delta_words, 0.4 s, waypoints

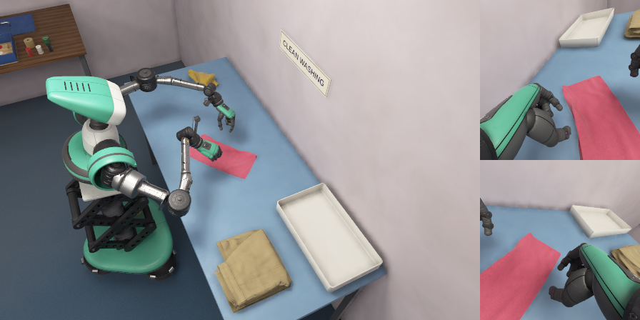R -99 1381 1165, 9 96 27, 96 -1 -29, 21, tips 15 22 124, 15 72 125, 7 44 74, -10 40 66, -21 39 59. L -43 1382 1342, -8 96 -28, -96 0 28, 20, tips 15 -22 124, 15 -71 126, 6 -44 74, -10 -40 66, -21 -39 59. Base. Camera 2320, 2 77 63, 100 -2 0

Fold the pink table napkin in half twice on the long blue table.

R left 10 down 74 away 36 tipaway 3 cw 10 tipright 1 open 1t500500500i500500500m500500500r500500500l499500500 L right 1 down 68 near 14 tipnear 3 cw 10 tipleft 1 open 1t500500500i500500500m500500500r500500501l501500500 B500500500
